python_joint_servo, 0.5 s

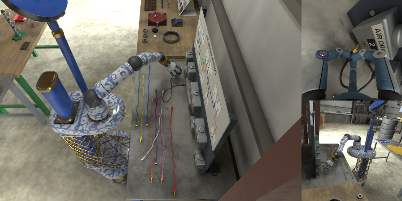R joints -35 67 23 62 103 -46 -28, 637 436 65, 64 0 -77, 40 -86 33, 7, tips 0 -13 133, 7 4 127, -9 10 133. Torso joints 571. Base. Camera 475 -745 1305, -4 59 -81, 100 3 -3
arm.servo_j([-0.607, 1.169, 0.407, 1.078, 1.801, -0.796, -0.489])
arm.gripper.move(0.007)
arm.move_thumb(0.000, -0.013, 0.133)
arm.move_index(0.007, 0.004, 0.127)
arm.move_middle(-0.009, 0.010, 0.133)
torso.move(0.571)
base.move(0.000, 0.000, 0.000)

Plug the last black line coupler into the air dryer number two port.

arm.servo_j([-0.634, 1.223, 0.421, 0.946, 1.861, -0.904, -0.497])
arm.gripper.move(0.000)
arm.move_thumb(0.000, -0.006, 0.129)
arm.move_index(0.008, 0.004, 0.128)
arm.move_middle(-0.006, 0.001, 0.129)
